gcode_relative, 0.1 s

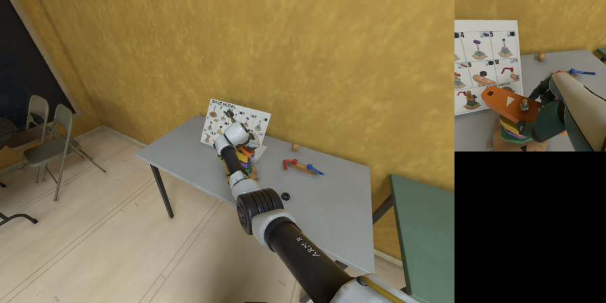R 740 -274 206, 49 10 -87, 20 -98 1, 25, tips 16 19 124, 15 73 125, 6 45 62, -10 43 56, -22 42 51. Base. Camera 86 -23 721, 76 -19 -63, -24 -97 0

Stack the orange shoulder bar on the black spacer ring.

G91 G1 X-0.6 Y0.0 Z-1.0 A0.0 B0.0 C0.0 S9.7
M100 (thumb) 0.6 -4.1 1.0
M100 (index) 0.4 3.9 1.1
